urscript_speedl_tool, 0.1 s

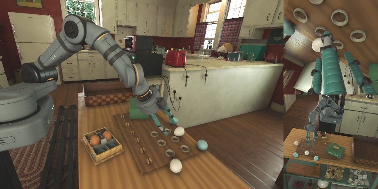R 121 352 551, 50 82 26, -79 56 -24, 64. Base. Camera 434, 1 35 94, 100 -4 0

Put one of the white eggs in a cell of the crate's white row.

speedl(in_tool([0.021, -0.090, 0.101, 0.22, -0.13, -0.49]), a=5)
rq_move(128)
set_base([0.000, 0.000, 0.00])
